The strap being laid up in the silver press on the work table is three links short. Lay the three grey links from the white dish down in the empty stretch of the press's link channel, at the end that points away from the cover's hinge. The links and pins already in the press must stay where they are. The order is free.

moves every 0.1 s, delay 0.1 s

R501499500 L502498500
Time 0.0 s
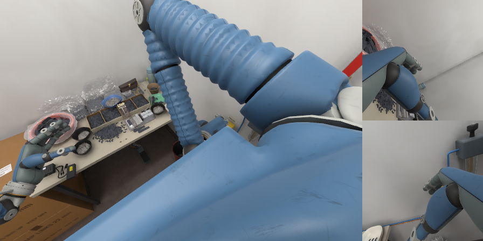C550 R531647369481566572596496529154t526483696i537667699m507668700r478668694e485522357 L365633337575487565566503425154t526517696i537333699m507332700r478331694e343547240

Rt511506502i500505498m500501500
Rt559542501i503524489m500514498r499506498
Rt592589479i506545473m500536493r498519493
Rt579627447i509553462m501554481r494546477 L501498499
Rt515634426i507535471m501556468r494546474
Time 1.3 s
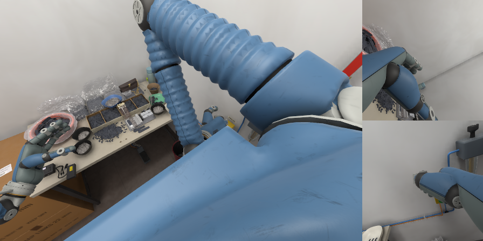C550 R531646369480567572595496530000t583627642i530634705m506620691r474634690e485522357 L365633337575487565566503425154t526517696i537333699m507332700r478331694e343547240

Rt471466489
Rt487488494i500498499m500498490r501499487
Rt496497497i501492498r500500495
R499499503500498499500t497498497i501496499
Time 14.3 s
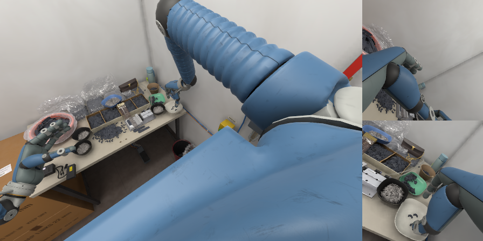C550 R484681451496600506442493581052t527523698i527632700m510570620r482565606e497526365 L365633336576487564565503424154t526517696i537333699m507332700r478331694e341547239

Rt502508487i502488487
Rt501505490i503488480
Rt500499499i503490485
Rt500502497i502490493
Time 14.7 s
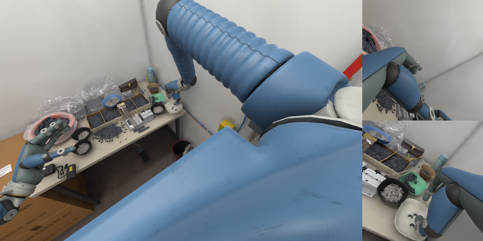C550 R484681451496600506442493581031t529534684i530612682m510570620r482565606e497526365 L365633336576487564565503424154t526517696i537333699m507332700r478331694e341547239

Rt501513491i501490499
Rt501512490i501488500
Rt500508494i501487500
Rt500504498i501494499
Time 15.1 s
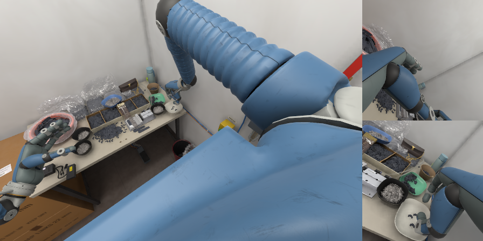C550 R484681451496600506442493581014t529544677i532599679m510570619r482565606e497526365 L365633336576487564565503424154t526517696i537333699m507332700r478331694e341547239

Rt500504500i501495500
Rt500510500
Rt500512500i500497500
Rt500501499i500497498m500500499r500500499
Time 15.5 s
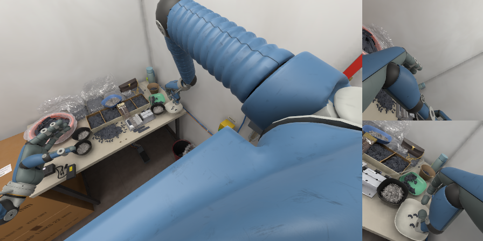C550 R484681451496600506442493581006t529549676i533593679m510570619r482565606e497526365 L365633336576487564565503424154t526517696i537333699m507332700r478331694e341547239

Rt501500500i500499500m500500501r500500501
Rt500502500m500500501r500500501
hold
Rt500501499i500499499
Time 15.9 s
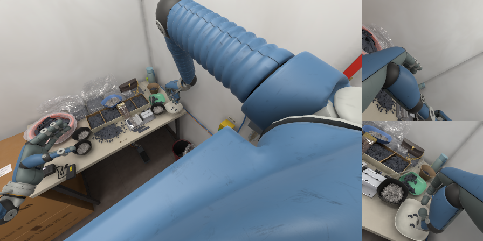C550 R484681451496600506442493581001t530554676i533592679m511570620r482565607e497526365 L365633336576487564565503424154t526517696i537333699m507332700r478331694e341547239

Rt500502499i500497498m500500497r500500497
Rt500502500i500500499m500501500r500500499
hold
Ri500501501r500500502
Rm500500501r500500501
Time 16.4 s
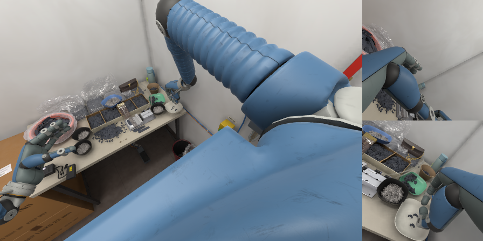C550 R484681451496600506442493581000t529559676i533592678m511570619r482565606e497526365 L365633336576487564565503424154t526517696i537333699m507332700r478331694e341547239

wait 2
R500502498
R500506498500499500500
R499512498
R499516498500498500500
